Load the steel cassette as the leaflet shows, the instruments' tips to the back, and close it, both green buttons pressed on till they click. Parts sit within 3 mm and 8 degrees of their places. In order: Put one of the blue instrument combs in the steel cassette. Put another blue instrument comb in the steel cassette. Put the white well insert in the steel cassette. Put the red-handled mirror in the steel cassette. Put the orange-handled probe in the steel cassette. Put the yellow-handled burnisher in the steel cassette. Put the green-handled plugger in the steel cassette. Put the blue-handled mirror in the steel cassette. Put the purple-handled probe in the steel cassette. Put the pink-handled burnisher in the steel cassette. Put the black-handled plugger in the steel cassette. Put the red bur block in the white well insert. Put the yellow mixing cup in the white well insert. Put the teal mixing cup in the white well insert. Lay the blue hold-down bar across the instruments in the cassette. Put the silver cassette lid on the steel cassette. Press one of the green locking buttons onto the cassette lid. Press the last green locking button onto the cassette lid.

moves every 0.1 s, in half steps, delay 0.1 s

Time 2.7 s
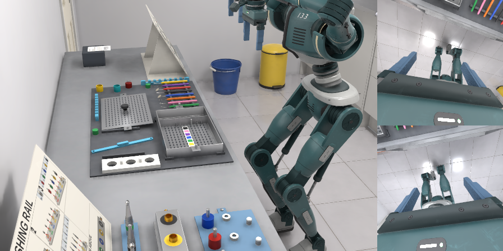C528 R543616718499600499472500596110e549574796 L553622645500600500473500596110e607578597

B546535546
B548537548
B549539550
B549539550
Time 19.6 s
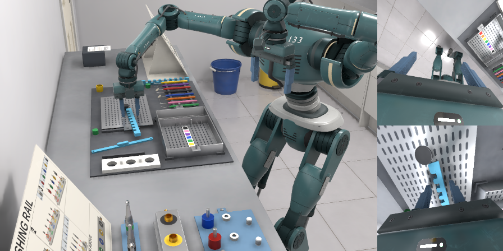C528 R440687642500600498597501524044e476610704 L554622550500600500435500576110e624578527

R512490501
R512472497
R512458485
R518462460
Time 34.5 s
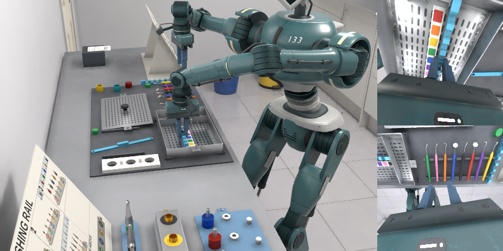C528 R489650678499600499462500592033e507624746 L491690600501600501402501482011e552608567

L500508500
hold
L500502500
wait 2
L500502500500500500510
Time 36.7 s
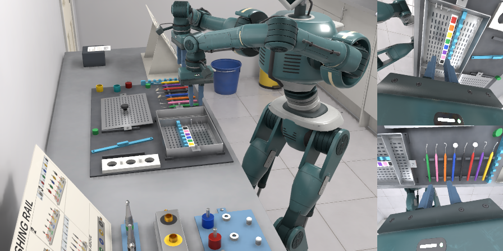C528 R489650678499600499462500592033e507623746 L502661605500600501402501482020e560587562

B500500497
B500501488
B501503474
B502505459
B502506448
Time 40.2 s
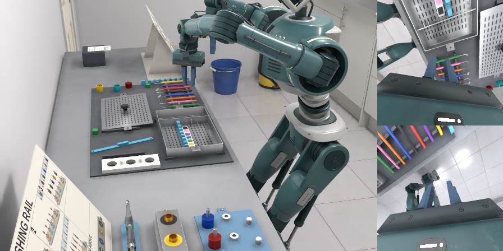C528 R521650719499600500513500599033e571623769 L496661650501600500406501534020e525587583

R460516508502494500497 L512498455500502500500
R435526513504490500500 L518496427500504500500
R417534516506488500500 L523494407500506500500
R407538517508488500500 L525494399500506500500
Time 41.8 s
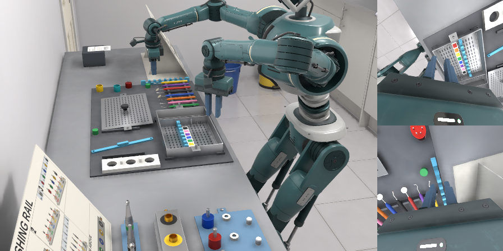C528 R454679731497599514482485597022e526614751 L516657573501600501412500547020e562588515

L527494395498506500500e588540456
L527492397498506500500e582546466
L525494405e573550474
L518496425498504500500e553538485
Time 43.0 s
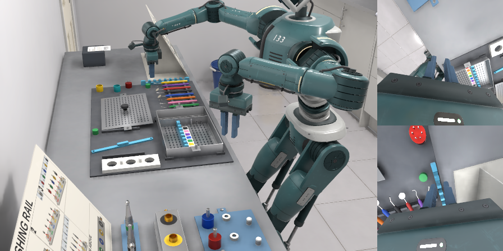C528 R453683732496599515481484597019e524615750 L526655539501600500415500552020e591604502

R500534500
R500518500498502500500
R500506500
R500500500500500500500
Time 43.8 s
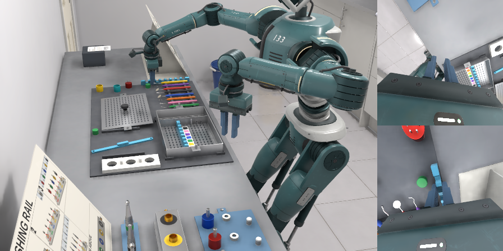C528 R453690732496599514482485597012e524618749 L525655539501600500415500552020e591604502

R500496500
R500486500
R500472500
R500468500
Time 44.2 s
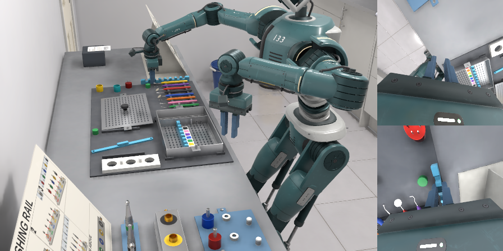C528 R453688731496599515482485597011e524617749 L525655539501600500415500552020e591604502

R500470500
R502464494500502500500
R509456482500506500500
R520454455498518500500
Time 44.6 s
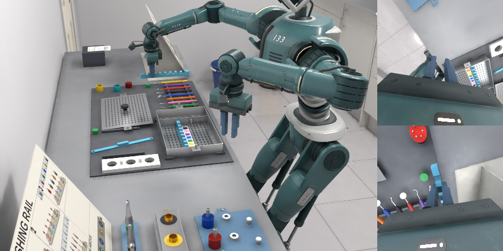C528 R453681731496599514483485597011e525615750 L525655539501600500415500552020e591604502

R533460430498528500500
R540472414498534502500e498482496
R545484408496536502500e492484492
R545494406496538502500
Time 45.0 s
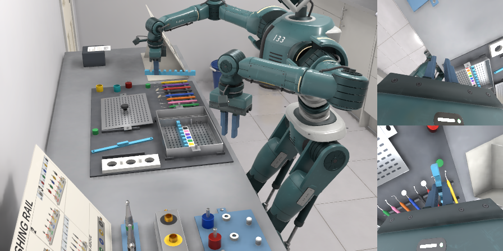C528 R461673715498599513504487599011e525612750 L525655539501600500415500552020e591604502

R545500408496538502500
R545502408496536500500
R545500406496538500500
R543500406496538502500
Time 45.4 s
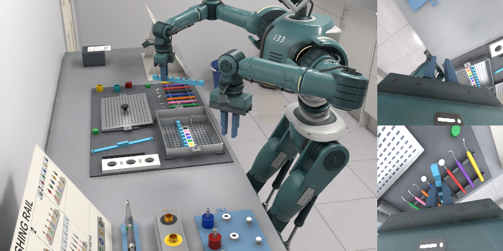C528 R471673695500599511531489594011e521611746 L525655539501600500415500552020e591604502

R543500408496538502500e472492467
R545500406496538502500e468488458
R545498406496538502500e468492456
R545500408496536502500e468494452
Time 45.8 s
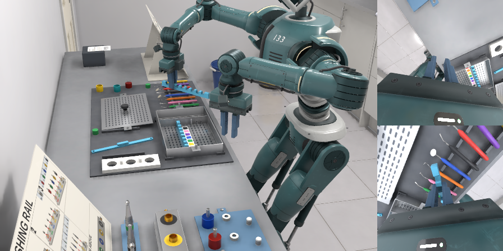C528 R481673674501600508557492582011e514609738 L525655539501600500415500552020e591604502

R543500408496538502500e467494444
R543500408496538502500e469494444
R543500406494538502500e469492434
R543500406496538502500e471494433
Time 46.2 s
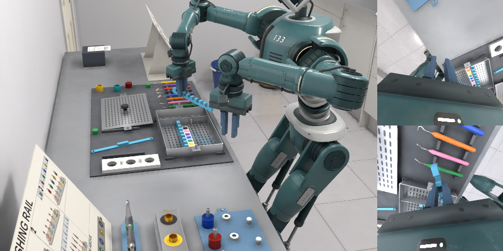C528 R490673654502600505577496563011e507608726 L525655539501600500415500552020e591604502

R543498408496538502500
R543500408496536502500
R543500408496536504500
R540506410496536504500
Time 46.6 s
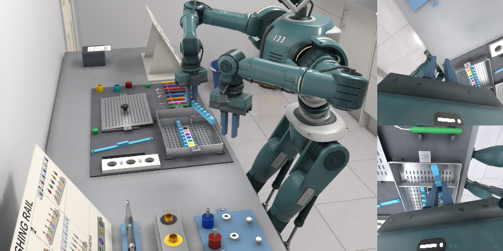C528 R500673634501600502592498540011e501607710 L525655539501600500415500552020e591604502

R538514416496534502500
R527524443496524500500
R513530471496512500500
R504520490
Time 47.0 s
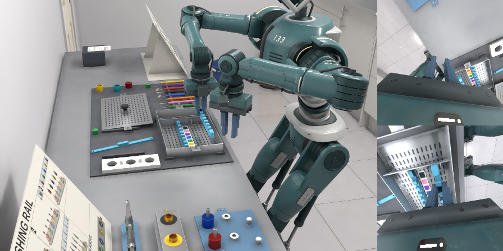C528 R507677619500600499598500520011e499608694 L525655539501600500415500552020e591604502

R500506498500502500500
hold
hold
hold
R500504500500498502500
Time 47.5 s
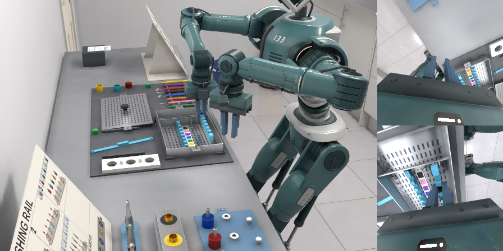C528 R507678618500600499598500518011e498610692 L525655539501600500415500552020e591604502

R500510500
R502512500500500502500
R502510500
R500508500e500498498
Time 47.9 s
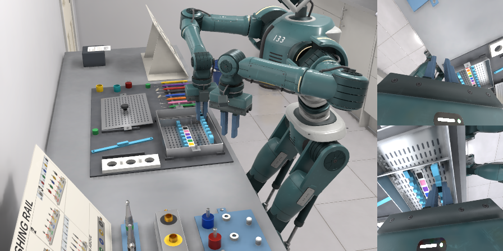C528 R507680618499600499598501519011e498611692 L525655539501600500415500552020e591604502

R500506498e500496496
R500504498
R500506498
R500508500
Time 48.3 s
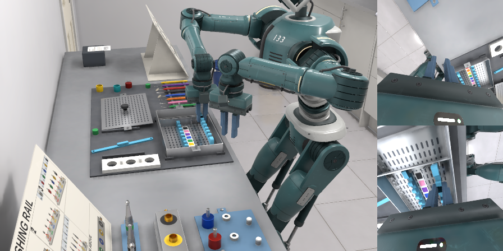C528 R507682618499600499598501519011e498610691 L525655539501600500415500552020e591604502

R500510500
R500510500
R500512500
R498512502
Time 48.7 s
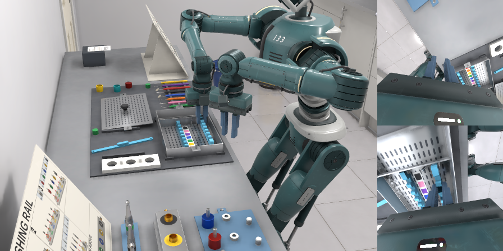C528 R507684618499600499598501519011e498612691 L525655539501600500415500552020e591604502

R498512502
R500510500
R500508500
R502506500
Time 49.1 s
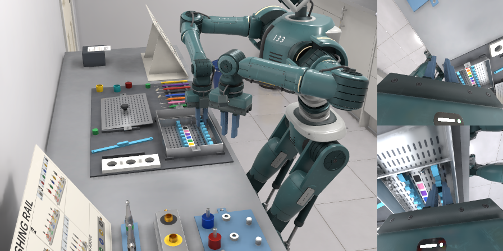C528 R507686618499600499598501519011e498613691 L525655539501600500415500552020e591604502

R502504500
R500504500
R498508500
R500510500
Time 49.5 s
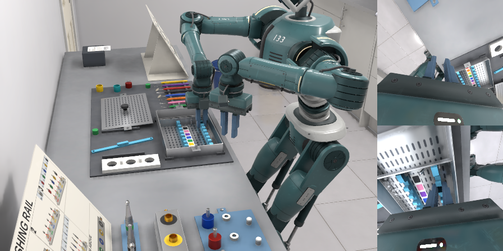C528 R507688618499600499598501519011e498614691 L525655539501600500415500552020e591604502

R500510500
R500510500
hold
R500502500
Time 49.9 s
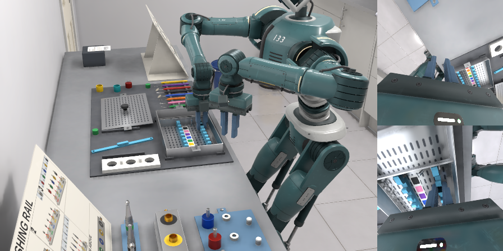C528 R507690618499600499598501519011e498615690 L525655539501600500415500552020e591604502

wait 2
R500502500500500500510 L482506505500496500503
R500498500500500500509 L459512512500490500511
R500478500 L437520519500482498500
R498454504500498500500 L421526524500478500508
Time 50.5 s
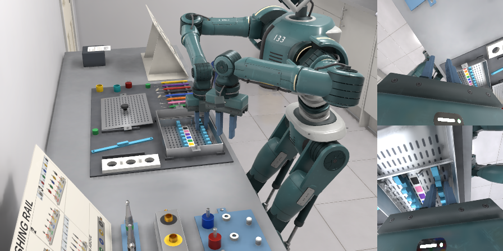C528 R507690618499600499598501519020e498615690 L521656540501600500413500549031e586602503

R495436524500494500500 L411528528500476500500
R492430550500490500500 L407528527500474500508
R488444578500484500500 L406528529500474502500
R485464597500480498500 L406528529502474502508
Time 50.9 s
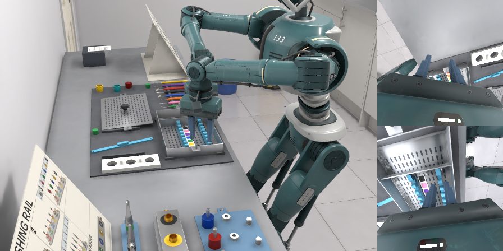C528 R506677623499600499597502523020e499608698 L503662545502600500406502533047e567596510

R485472605500478498500 L407530527502474502500
R485472607502478500500e539486606 L407530527500474502507e417506556
R485474605502478500500e547488602 L407528527500474502500e421510562
R483474605502480500500 L407528527500474502508
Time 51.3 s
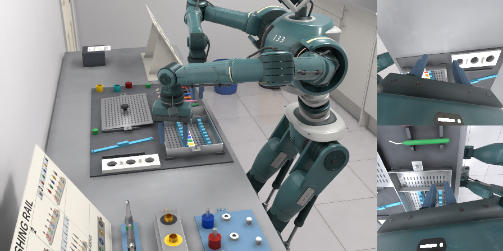C528 R503670646499600499592502538020e505605721 L483669552502600501401502514062e548596521

R483474605502480498500 L409528528500474500500
R483472605500478498500 L409528528500474500506
R483472607500478500500 L411530526500474502500
R485474607502478500500 L419532524500478502503
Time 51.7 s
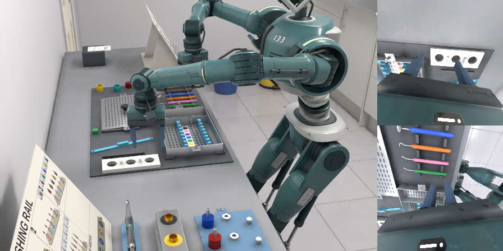C528 R499664669499600499585501552020e519606742 L463675557502600501400502494076e532603537

R485474605502478500500 L443532515500484502500
R481472605502478500500e573512556 L470528509500490502500
R483472603502478500500e568510543 L488516501
R485476597502478500500
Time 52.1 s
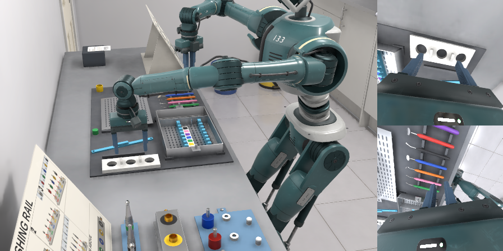C528 R495658692499600499575502566020e535609757 L450682561501600501402502482079e523613552

R488482576500484500500
R492486550500490500500
R495494524502494500500
R498498508
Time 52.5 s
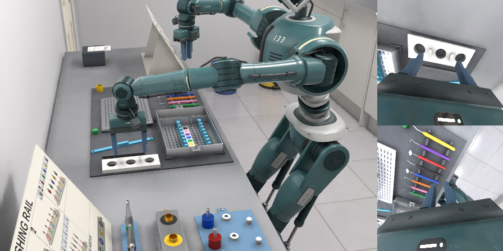C528 R493654709499600498567502574020e546612763 L450682562501600501402501482079e523614552

hold
hold
L498518498
L498536498498500500500
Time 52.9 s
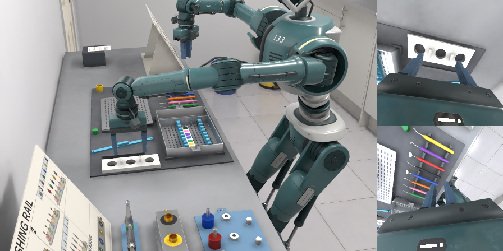C528 R493653710499600499566501575020e546612763 L450682561501600501402501481079e523613552

L500538500
L500528500
L500514498
hold
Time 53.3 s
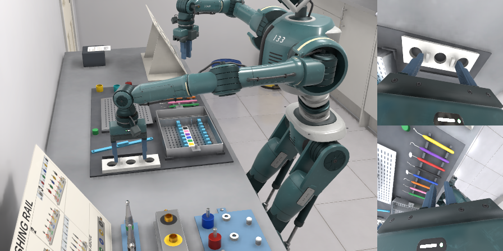C528 R493653710499600500566501575020e546612763 L450689561501600500402501481079e522618554

hold
L500500500500500500480
hold
hold
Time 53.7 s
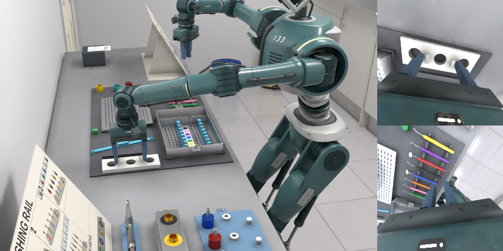C528 R493653710499600500566501575020e546612763 L450690561501600500402501481076e522618553

hold
L500496500
L500478500
L500454502
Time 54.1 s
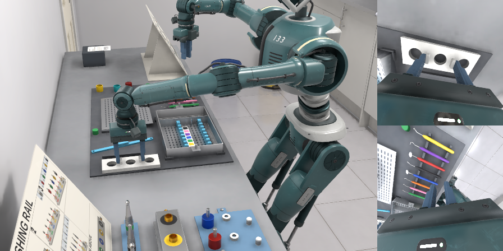C528 R493653710499600500566501575020e546612763 L450690561501600500402501482067e522618553

R500500500 L506428510
L513416527
L527434555
L544466584e515446489
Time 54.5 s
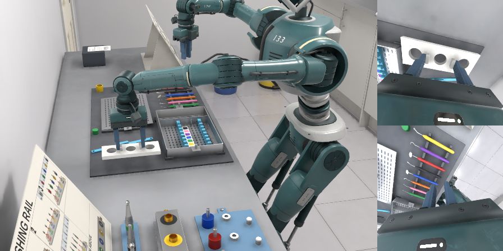C528 R492653710499600500566501575020e546612763 L451676564501600500402501482067e524609551

L551488597
L551496599
L549498599
L549498599
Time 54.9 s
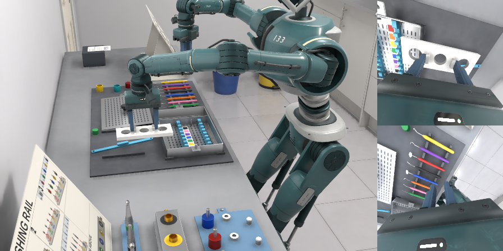C528 R492653710499600500566501575020e546612763 L461672583501600500402501481067e526600550

L551500599
L551500599
L549500599
L549500599e491482552
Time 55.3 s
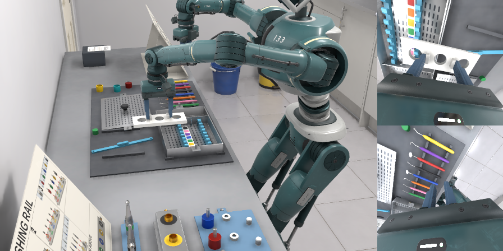C528 R492653710499600500566501575020e546612763 L472671605501600500402501481067e525596556

L549500597
L549500597
L547506594
L544516584
